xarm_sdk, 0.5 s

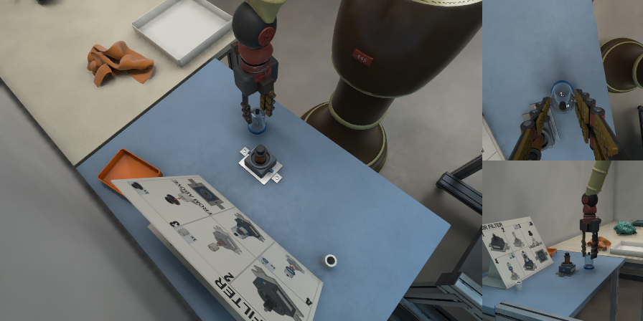R 541 -92 89, -1 1 -100, -99 17 1, 46. Base. Camera 847 224 717, -25 -35 -90, -72 69 -6
arm.set_servo_cartesian([541.4, -91.5, 88.8, 179.6, 0.3, -99.8])
arm.set_gripper_position(295)
base.move(0.0, 0.0, 0.0)

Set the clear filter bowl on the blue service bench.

arm.set_servo_cartesian([542.1, -90.5, 86.0, 179.9, -0.1, -99.9])
arm.set_gripper_position(425)
base.move(0.2, 0.0, 0.0)
